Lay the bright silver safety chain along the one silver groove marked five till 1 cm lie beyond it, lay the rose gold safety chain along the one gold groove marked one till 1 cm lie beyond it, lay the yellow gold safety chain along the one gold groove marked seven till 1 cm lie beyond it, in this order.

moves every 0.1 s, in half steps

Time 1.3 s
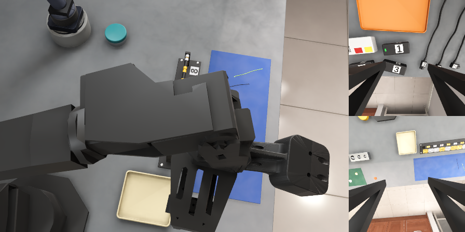C567 R515614273499600500517500599066 L560642483499600500517500599066

R500492500501500496460 L502490499499500496500
R494502506499500490460
R482520516497500480460
R468542530494498468460
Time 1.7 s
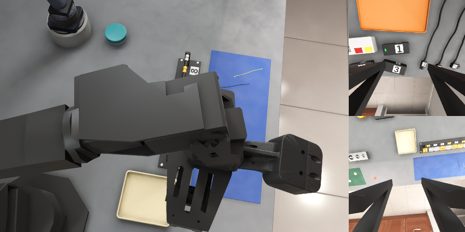C567 R515616274501600499517501599045 L560642483499600500517500599066

R456560540492496463468
R453576547491496461500
R451588548491496461500
R453594549491496461500
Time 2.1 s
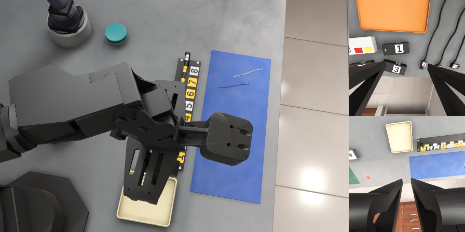C567 R508628281519598494517502599013 L560642483499600500517500599066

R456596551491496461500
R461600553491496459500
R463600554491494459500
R472604556491492459500
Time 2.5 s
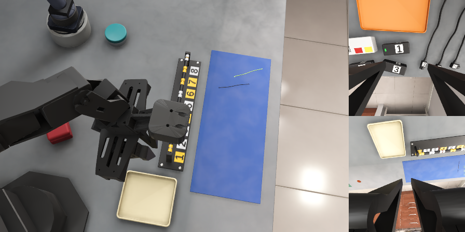C567 R500647290541590489519504598013 L560642483499600500517500599066

R482608552489492460500
R490610547489492460500
R496612544487490460500
R506602536487488462500
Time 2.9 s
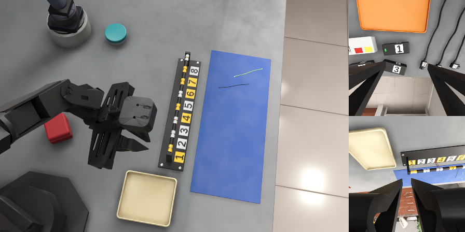C567 R498663297558580485520504598013 L560642483499600500517500599066

R515588531487488462500
R520570523490488470500
R521552518
R516534511
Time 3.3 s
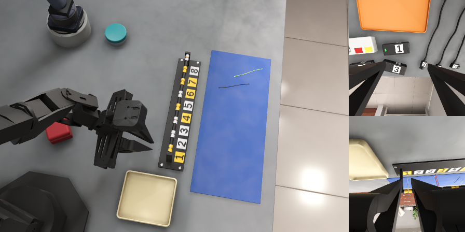C567 R501676301572568484517506598013 L560642483499600500517500599066

R513522506497496497500
hold
hold
hold
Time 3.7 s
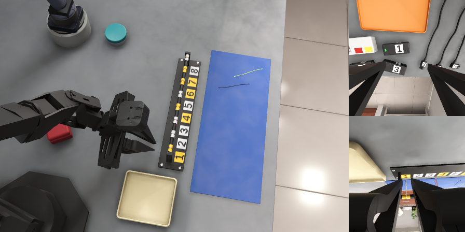C567 R502678301572567484516507598013 L560642483499600500517500599066

hold
R516498503501500497500
R528498508503502495500
R540500506
R546500506
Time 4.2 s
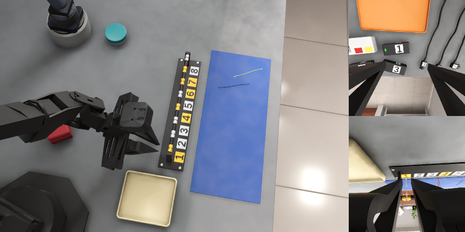C567 R504679301573566483517507598013 L560642483499600500517500599066

R542500505
R534500506
R523498507
hold
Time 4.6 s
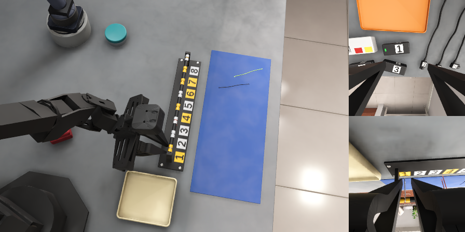C567 R509680300573566483517507598013 L560642483499600500517500599066

hold
R509492509503500497500
R509492508
hold
R509492508503500497487
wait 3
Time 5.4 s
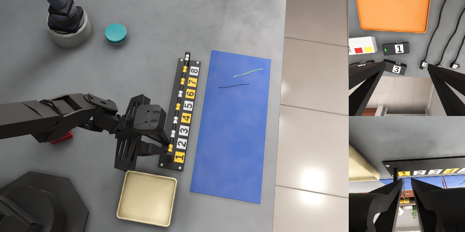C567 R510680301573566483517506598013 L560642483499600500517500599066

hold
hold
hold
hold
